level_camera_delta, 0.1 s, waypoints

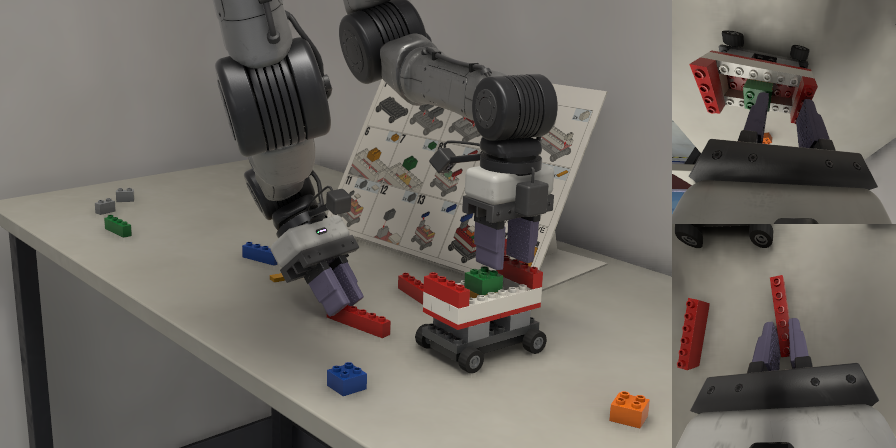R 10 459 1172, 48 75 -46, -70 0 -72, 15. L 201 371 1101, 0 100 0, 84 0 55, 38. Base. Camera 488, 0 29 96, 100 0 0

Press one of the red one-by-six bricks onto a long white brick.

R500500500500500500485 L500500500 B500500500
